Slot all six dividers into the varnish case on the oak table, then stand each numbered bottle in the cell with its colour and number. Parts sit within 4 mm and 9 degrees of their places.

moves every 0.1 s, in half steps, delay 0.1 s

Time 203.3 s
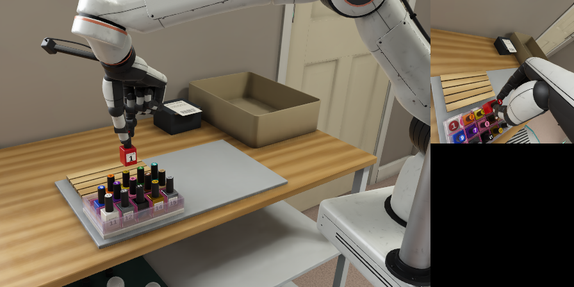C525 R451599474499600501523500597003t521547676i523580678m509564589r486560580l469560572e554516444

R438512447
R449526457
R470540475
R487546492
R498538500
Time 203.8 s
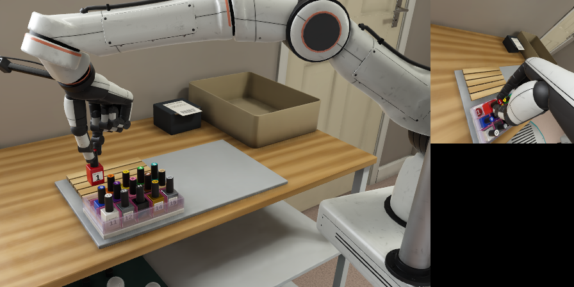C525 R438606462499600501523499597003t521547676i523580678m509564589r486561579l469560572e539533438

R502526500
R504512501
hold
hold
hold
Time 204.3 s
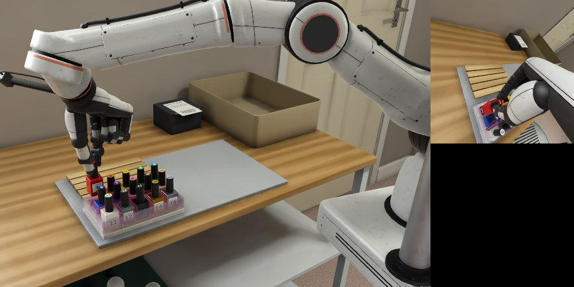C525 R437611462498600500522500597003t521547676i523580678m509564589r486561579l469560572e539534438

R502498502502498502500
R501498504502494502500
R502500502
R504504501502498500500
R502512500
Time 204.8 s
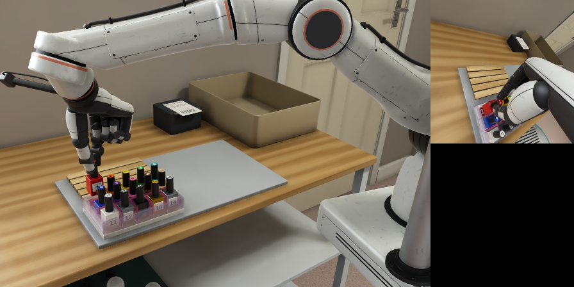C525 R437612463497600501520499598003t521547676i523580678m509564589r486561579l469560572e540533438

R502518500
R502526500
R504530501
R504530501
R502526500
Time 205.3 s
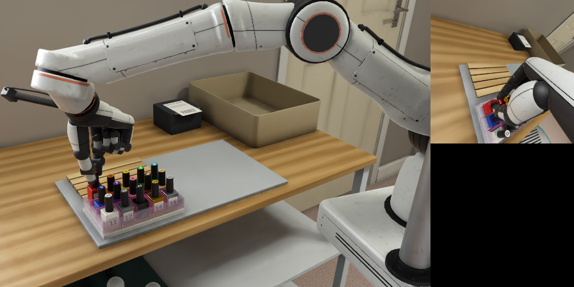C525 R438619463497600502520499598003t521547676i523580678m509564589r486561579l469560572e539534438

R502520500
R502514500
hold
hold
R502498500
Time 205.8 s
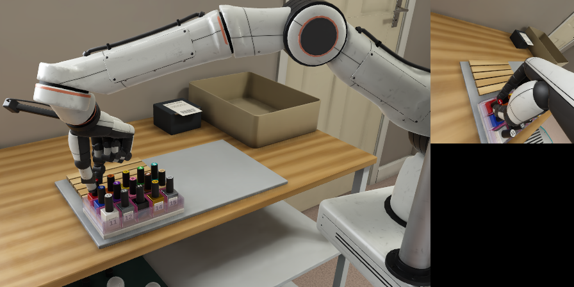C525 R437623463497600502520499598003t521547676i523580678m509564589r486561579l469560572e538535438

hold
Rt501508498i501492497
R502500500t500503499i500497499
Rt500499500i500501500
Rt500498500i500501500
Rt500498500i500502500
R504498501t500498500i499502500
R504494501t500495500i499508500m500499502r500499502l500499502
R502480500t500489500i498514499m500501505l500500504
R502466500t500485500i499518499m500499507r500497508l500498505
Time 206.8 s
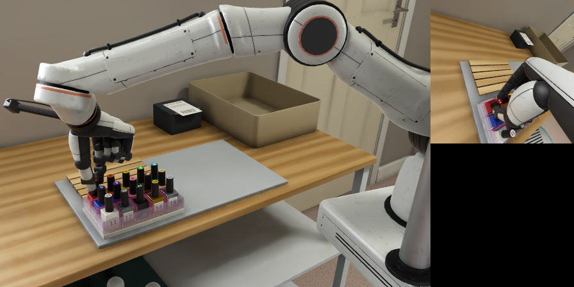C525 R437623463497600502520499598009t521544676i522584678m509564590r486561579l469559573e538535438

R506450499t500483500i499518500m500498511r500498505l501497508
R513438498t500482500i500517500r500498509l501498505
R531428495t500489500i500512500m500500503r500499507
R552424493t500495500m500500504r500499506l501500502
R571430490498500498500t500501500i500502500l501500502
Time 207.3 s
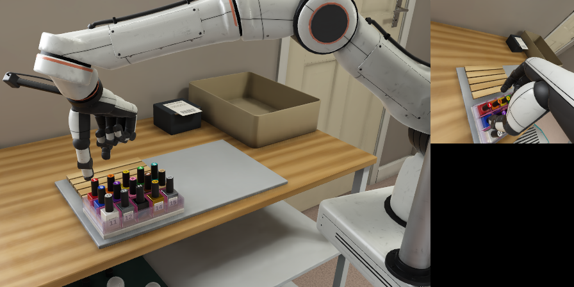C525 R440610462497600502520499598045t521520676i521610678m509562602r486558590l469557581e543528438

R581444488r500500502
R586462486l500499502
R586474486
R579486489
R564494493l501500501
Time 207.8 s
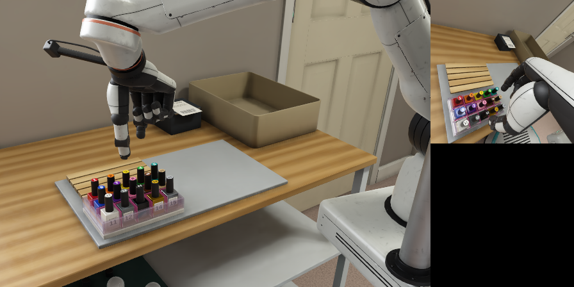C525 R461596459497600501519500598045t521520676i521612678m509562605r486557594l469556584e562510438

R546500494
R529502495
R516502499
hold
R502498500
